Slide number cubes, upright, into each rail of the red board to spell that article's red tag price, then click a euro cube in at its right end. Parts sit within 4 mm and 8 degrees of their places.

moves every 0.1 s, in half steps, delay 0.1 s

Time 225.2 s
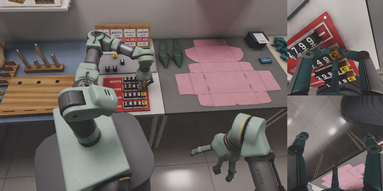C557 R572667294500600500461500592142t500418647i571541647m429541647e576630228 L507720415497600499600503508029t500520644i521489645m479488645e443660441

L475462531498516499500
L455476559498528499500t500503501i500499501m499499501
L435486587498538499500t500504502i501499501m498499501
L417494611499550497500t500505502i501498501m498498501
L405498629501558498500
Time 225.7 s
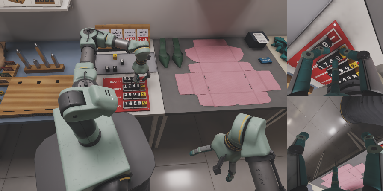C557 R572667294500600500461500592142t500418647i571541647m429541647e576630228 L502715422497600499600503497031t500522645i521488646m479488646e435656440

L398500637501562498500m499499501
L395500642501564498500
L395500642501566498500
L394500643501566498500
L395500642501566498500
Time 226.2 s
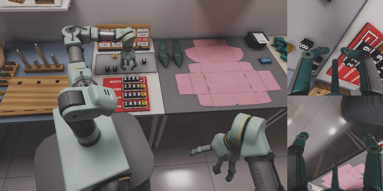C557 R572667294500600500461500592142t500418647i571541647m429541647e576630228 L482715451499600499589501455035t500525646i522487646m477487647e415651436

L396500640501566498500
L403498628501562498500
L414498611501554498500
L433498585503542499500
L452498560503530499500
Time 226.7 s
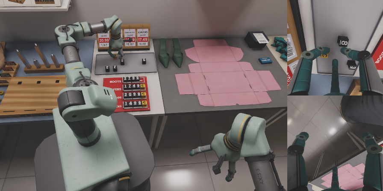C557 R572667294500600500461500592142t500418647i571541647m429541647e576630227 L463716476500600499564499424035t500525646i522487646m478487647e408648433

L473498535
hold
L495496504
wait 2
L498514496500498500500
L498530496500496500500
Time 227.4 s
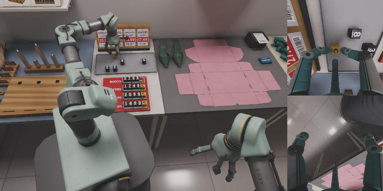C557 R572667294500600500461500592142t500418647i571541647m429541647e576630227 L459716483500600500556500417035t500525646i522487646m478487647e409648433

L498540496
L498536496
hold
hold
L499500497
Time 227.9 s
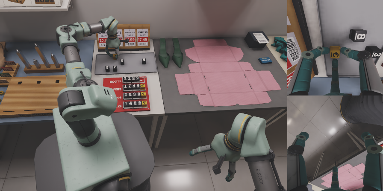C557 R572667294500600500461500592142t500418647i571541647m429541647e576630227 L458722482500600500558500418035t500525646i522487646m478487647e409649433

L499498497
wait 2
Lt500496500i497502500m505503500
hold
Lt500496500
Lt500501500i501500500m505503500
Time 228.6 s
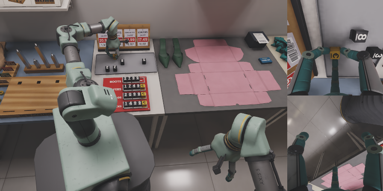C557 R572667294500600500461500592142t500418647i571541647m429541647e576630227 L458723482500600500558500418032t500524646i521488646m479488647e409649433

Lt500501500m505503500
Lm502501500
Lt500495499i495503499m504502498
hold
L498482499e501506503
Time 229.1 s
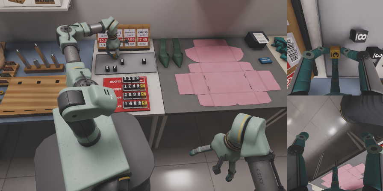C557 R572667294500600500461500592142t500418647i571541647m429541647e576630227 L458722482500600500558500418027t500523647i521488646m485491647e409649433

L498458499i495503498m503502498e497504501
L503440492500492500500t500496499m504503498e497502501
L510436485500478500500t500495498i494504497
L524448470500452500500
L539462454502424501500m505502498
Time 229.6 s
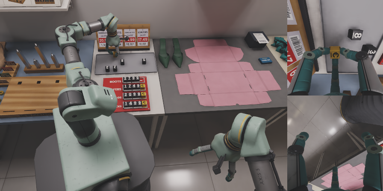C557 R572667294500600500461500592142t500418647i571541647m429541647e576630227 L459716482500600500560500420025t500522647i519488646m485492646e408649433

L555476440501400503500
L565486428501380503500
L570494421500370500500t500494498i493505497m506503497
L572498418500362500500i492506497m506504497
L572498418502360501500
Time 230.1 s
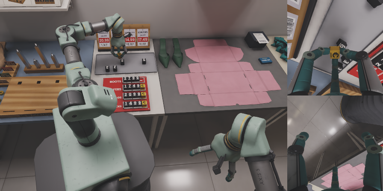C557 R572667294500600500461500592142t500418647i571541647m429541647e576630227 L469711472499600500596501471025t500521646i519488646m486491646e410649433

L574498419502360501500
L574498419502360501500
L575500417502360501500
L572498418502360501500
L572498418502360501500
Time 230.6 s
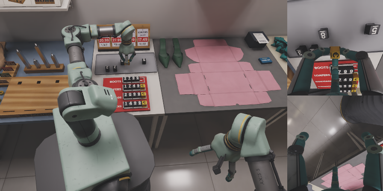C557 R572667294500600500461500592142t500418647i571541647m429541647e576630227 L483712457498600500582501558024t500521647i519488646m486492646e416651436

L572498418502358501500
L575500417502358501500e574516519
L573500416503358502500e577514516
L570498421503366502500t500494497i493506496m506502497
L562498430504380500500
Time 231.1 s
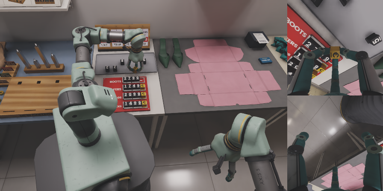C557 R572667294500600500461500592142t500418647i571541647m429541647e576630228 L497712441497600499503501600024t500521647i519488646m486492646e428654439

L547498445503408499500
L532498461503434499500
L517498478500462500500
L508496488500480500500
hold
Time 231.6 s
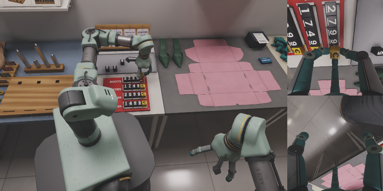C557 R572667294500600500461500592142t500418647i571541647m429541647e576630228 L507712431497600500446498584024t500521646i519489646m486491646e438656441

hold
hold
hold
L499512497501500503500
L499526497500500504500
L497536498i492506496m505502498
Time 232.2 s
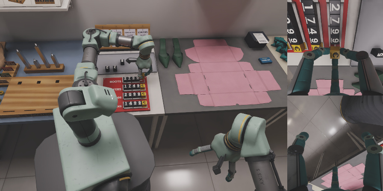C557 R572667294500600500461500592142t500418647i571541647m429541647e576630228 L507713431497600500443498582024t500521646i519489646m486491646e439657441

L495536497501500503500
L494530498
L497524498
L498516499
hold
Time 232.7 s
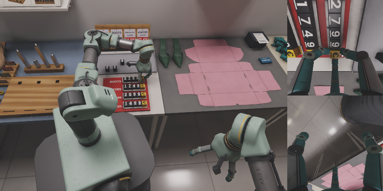C557 R572667294500600500461500592142t500418647i571541647m429541647e576630228 L506720431495600500443497582024t500521646i519489646m486491646e439659441

L499502497
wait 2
L499504497t500487494i484511491m513507493
L499508497t500477488i473517481m524514484
L499516497t500472483i467520474m530517477
L497520498
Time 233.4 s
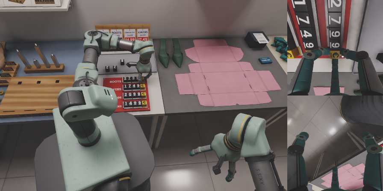C557 R572667294500600500461500592142t500418647i571541647m429541647e576630228 L507721431495600500443497582022t500520646i518489645m487492645e440659441

L497526498m528516479
L497530498
Lt500474485i468519477m529517476
L497526498
L497518498
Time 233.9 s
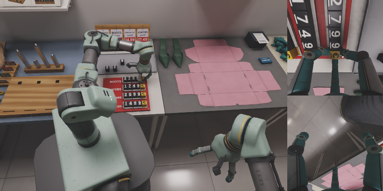C557 R572667294500600500461500592142t500418647i571541647m429541647e576630228 L507722431496600500443497582020t500520645i517489644m488493644e440660441

L497510498
hold
L495510497
hold
hold
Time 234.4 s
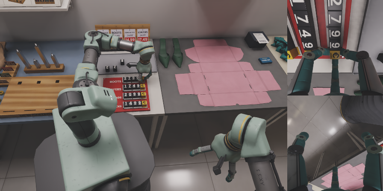C557 R572667294500600500461500592142t500418647i571541647m429541647e576630228 L507722431495600500443497582020t500520645i518489644m488493643e440660441

L497502498
L497494498
L497492498
hold
hold
hold
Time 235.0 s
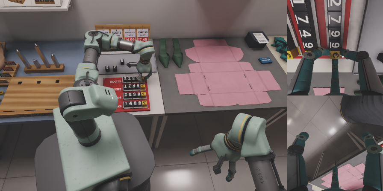C557 R572667294500600500461500592142t500418647i571541647m429541647e576630228 L507721431495600500443497582021t500520645i517489645m488493644e440660441

Lt500479490i475516484m523514483
Lt500493497i491506496m509505495
Lt500501500i501500500m499500500
Lt500502500i501499500m499499500
Lt500503500i502499500m498499500
Lt500503500i503498500m498498500
Lt500508500i508497500m489494500
Lt500507501i507497501m487492501
Lt500505501i504498501m490494501
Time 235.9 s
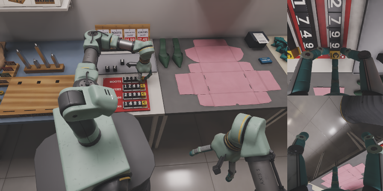C557 R572667294500600500461500592142t500418647i571541647m429541647e576630227 L506721431495600500443497582032t500526645i522486645m483490645e439660441

Li502499501m495497501
L499494497m499500501
L499478497
L498460496
L495444492
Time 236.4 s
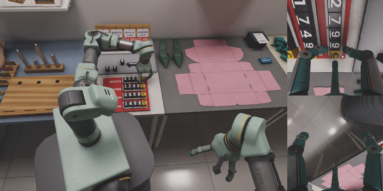C557 R572667294500600500461500592142t500418647i571541647m429541647e576630228 L507720431495600500443497582046t500531646i527484646m473484646e440659441

L490434486
L484412478499500497500
L477386469500500496500
L471358460500500496500
L470342454500500496500
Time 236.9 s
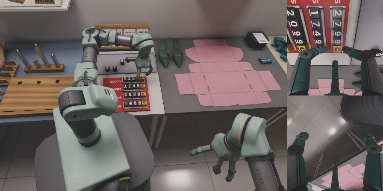C557 R572667294500600500461500592142t500418647i571541647m429541647e576630228 L505707429496600500443498582046t500531646i527484646m473485647e438655441

L470344454500500496500
L472358458500500496500
L478390467
L482422476
L488454485498500499500
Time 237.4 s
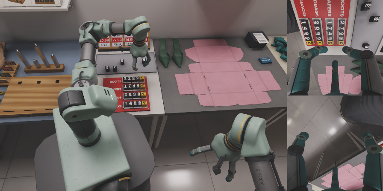C557 R572667294500600500461500592142t500418647i571541647m429541647e576630228 L500680421500600501443499582046t500531646i527484646m473485647e438647441

hold
hold
hold
hold
hold
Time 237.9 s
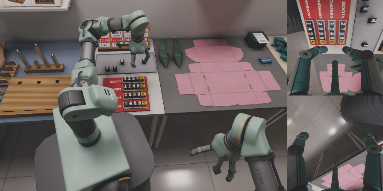C557 R572667294500600500461500592142t500418647i571541647m429541647e576630228 L499674419500600500443500582046t500531646i527484646m473485647e438644441

hold
hold
hold
hold
hold
